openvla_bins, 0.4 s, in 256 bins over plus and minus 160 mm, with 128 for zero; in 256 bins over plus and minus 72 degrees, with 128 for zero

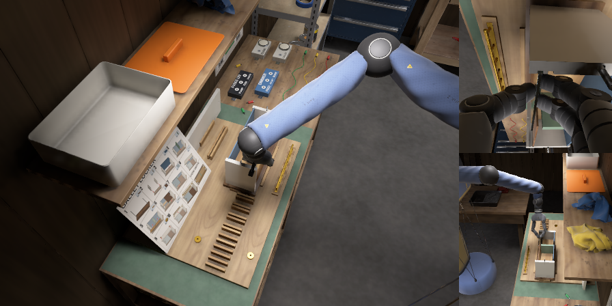R 119 27 1414, 13 17 98, -93 -32 18, 0, tips 0 -10 176, 15 10 178, -15 10 177. Base. Camera 1332, -1 -61 -79

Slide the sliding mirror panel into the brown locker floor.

127 131 128 129 129 128 0 128 128 128 128 128 128 128 128 128 128 128 128
